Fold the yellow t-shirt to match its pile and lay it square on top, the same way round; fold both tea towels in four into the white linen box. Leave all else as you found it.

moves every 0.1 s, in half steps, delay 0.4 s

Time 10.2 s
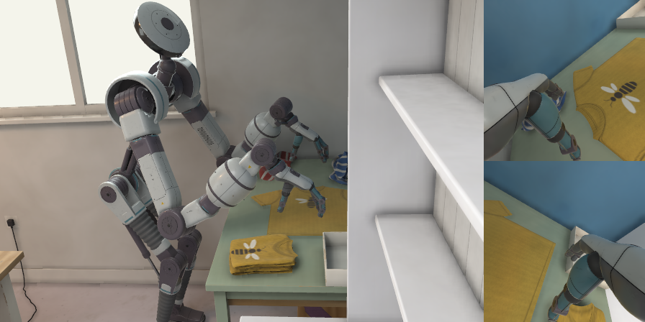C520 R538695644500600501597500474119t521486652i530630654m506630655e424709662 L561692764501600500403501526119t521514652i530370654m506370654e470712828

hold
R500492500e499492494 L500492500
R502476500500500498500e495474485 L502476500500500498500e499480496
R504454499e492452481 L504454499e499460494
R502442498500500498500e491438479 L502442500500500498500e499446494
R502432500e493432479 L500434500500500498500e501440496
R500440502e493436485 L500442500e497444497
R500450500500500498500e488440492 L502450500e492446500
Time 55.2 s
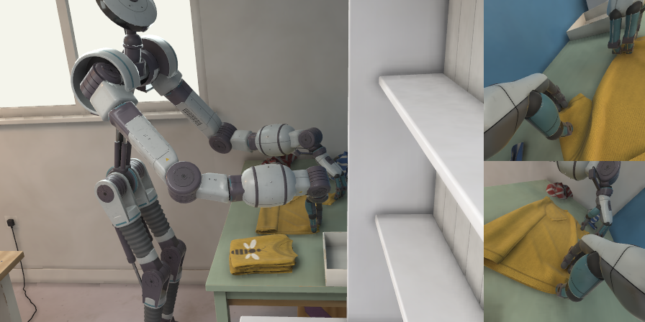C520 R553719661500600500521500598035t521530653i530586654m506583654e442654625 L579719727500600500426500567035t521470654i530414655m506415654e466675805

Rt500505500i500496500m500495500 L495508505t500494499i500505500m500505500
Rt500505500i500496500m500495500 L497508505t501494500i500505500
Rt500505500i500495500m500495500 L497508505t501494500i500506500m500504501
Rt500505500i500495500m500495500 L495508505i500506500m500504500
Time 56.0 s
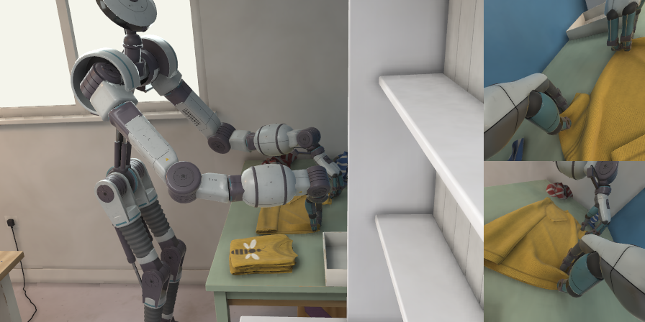C520 R553719661500600500521500598015t521540654i530578655m506572655e442654625 L578719729500600500426500567011t521458654i530427655m506426655e464676807

Rt500506499i500493499m500493499 Li500508499m500505500
Rt500507499i500498499 Lt500499499i500502499m500505500
Rt500507499 Lt500499499m500506500
Rt501507498i500494498m501496498 Lt501491498i499508498m500502499
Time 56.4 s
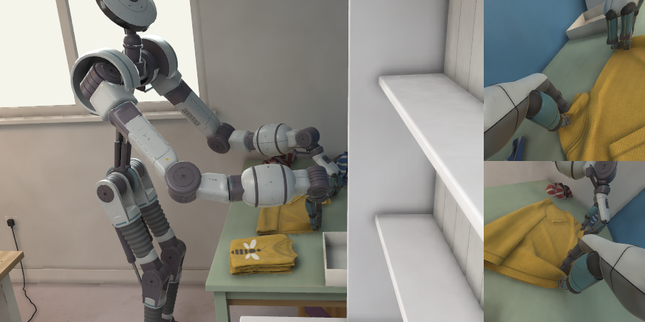C520 R553718661501600501521499598004t521545654i530574656m505566655e442654625 L577719729500600500426500567000t521453654i530433655m506432655e464676808

Rt502518493i499485496m501492496 Lt502479494i499516495m501504497
Rt503529488i499478493m501488494 Lt503468488i499522491m501507495
R500504498t504532486i499478491m501487493 L498504502t504465485i499523489m501510494
R500500498 L498498502m500509496
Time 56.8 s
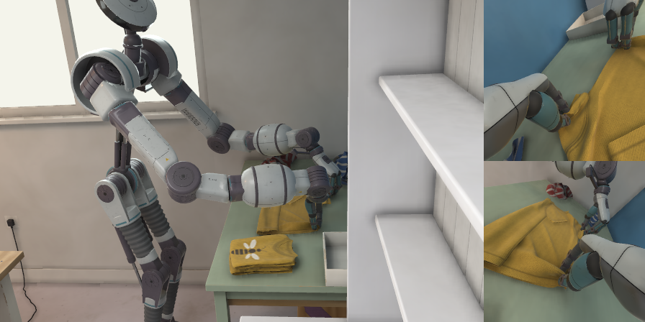C520 R553719661501600500521499598000t521548654i530572655m505564656e442654625 L577719729500600500426500567000t521454654i530434656m506437655e464676808

R500494498i499479491 L498488502
R498486498498502500500 L498480502
R498484498 L497478503
R496488499 L494482501500500502500
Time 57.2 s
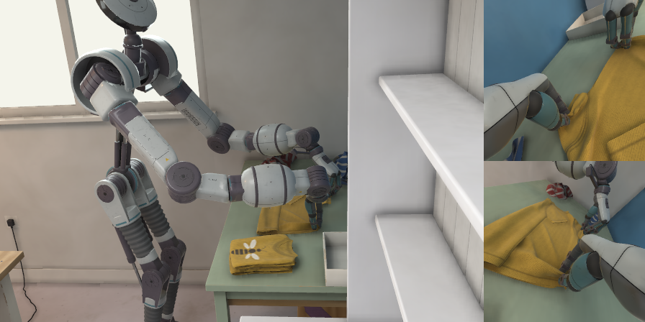C520 R553718661500600500521500598000t522548654i530568655m504563655e441654624 L577719729500600500426500567000t520453654i528435655m506437654e463677808

R496490501500500502500 L496486501
R498492500 L498488500
hold
hold
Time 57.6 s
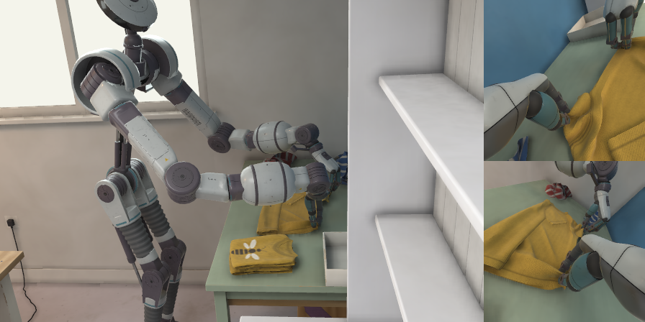C520 R552715661500600500522500597000t522549653i531568655m504562655e441654623 L576714729500600500426500567000t521452654i529435655m505438654e464676809

hold
R500500500 L500500500
hold
hold
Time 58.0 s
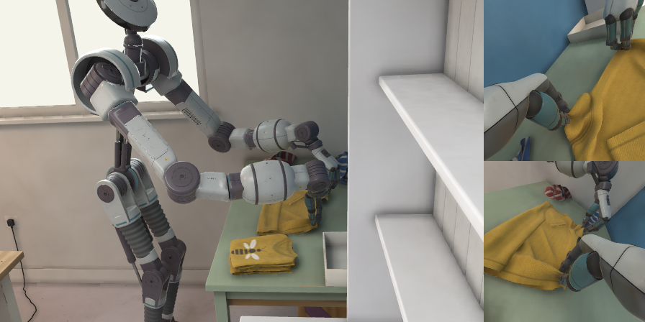C520 R552714661500600500522500597000t522549653i531568655m504562655e441653623 L576713729499600500425499567000t520452654i529435655m505438654e464676809

hold
hold
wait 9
Li499524490
hold
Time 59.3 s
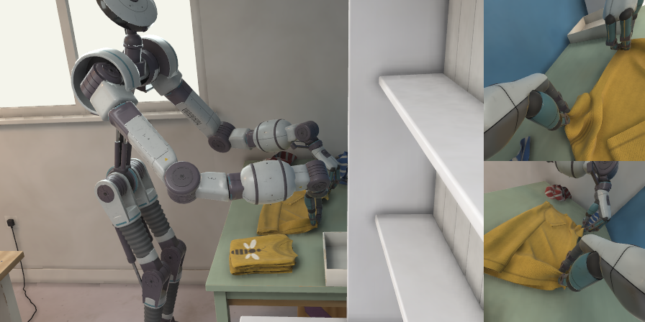C520 R552714661500600500522500597000t522549653i531568655m504562655e441653623 L576712729499600500426499567000t520452654i529435655m505437654e464676809

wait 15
R496496501499500496500 L496486501499496496500
R490490502498498490500 L492470500498492490500
R484484502497498486500 L486458501497488486500
R482482500496498484500 L480456501496486484500
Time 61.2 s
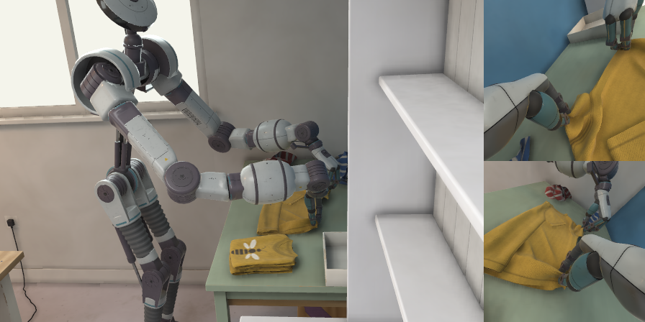C520 R552714661499600500522500597000t522549653i531568655m504562655e441653623 L576712729499600500426499567000t520452654i530437655m505437654e464676809

R480484502498498484500 L476460501494482483500
R480488502498498482500 L472468502494482483500
R480490502496498482500 L466476504495480485500
R478490503496498484500 L460478505493478485500
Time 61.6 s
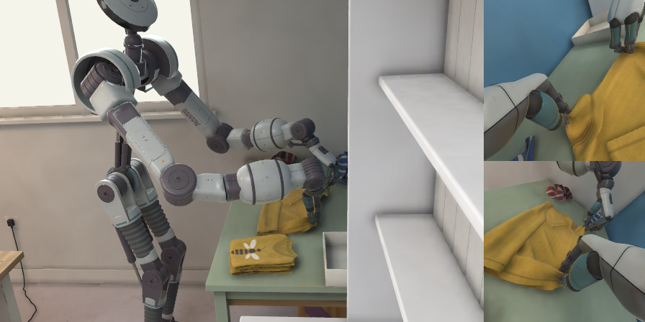C520 R550712661507600498522501598000t522549653i531568655m504562655e435655619 L574706729507600499422506562000t520452654i530437655m505437654e459678812

R479492505499498486500 L454482506493478485500
R476494503499498486500 L450486507493478485500
R479494505496498484500 L450490507493478485500
R479498505496498484500 L450494507493478485500
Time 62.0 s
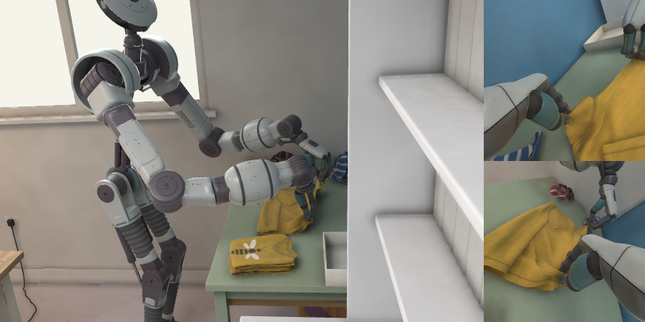C520 R547709661519598495520501598000t522549653i531568655m504562655e426658614 L568699730519598495415518550000t519452654i530437655m505437654e448685812

R479500505496498484500 L453500509493480487500
R478502503497498486500 L457504508491480488500
R478504503497500486500 L459510509491478486500e421520487
R479506505498500484500 L458514505489478486500e427514502
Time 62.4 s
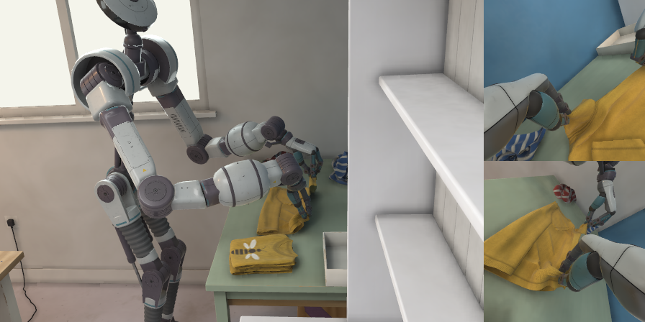C520 R543707662530595493519501598000t522549653i531568655m504562655e417660610 L558696731530595493411530535000t519452654i530437655m505437654e431692810

R479508505496498484500 L459518507489480486500e432508509
R479508505496498484500 L461520507489480486500e434506507
R479510507496498484500 L461524507489480486500e433504503
R477514505497498486500 L461528507489480486500e433504501
